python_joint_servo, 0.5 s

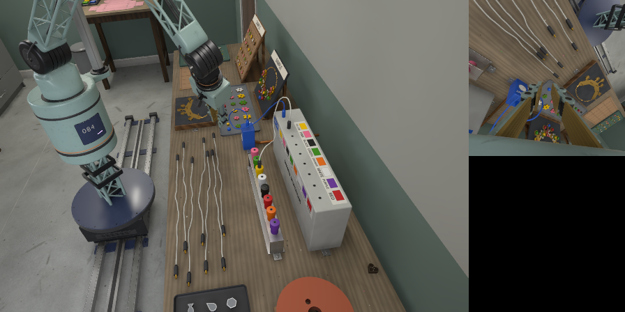R joints -11 43 102 29 50 -93, 715 263 150, -24 33 -91, -96 8 28, 26. Torso joints 140. Camera 1434 -450 844, -51 55 -66, 77 63 -7
arm.servo_j([-0.197, 0.742, 1.782, 0.502, 0.871, -1.621])
arm.gripper.move(0.026)
torso.move(0.140)

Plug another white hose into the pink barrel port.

arm.servo_j([-0.357, 0.712, 1.956, 0.269, 0.562, -2.158])
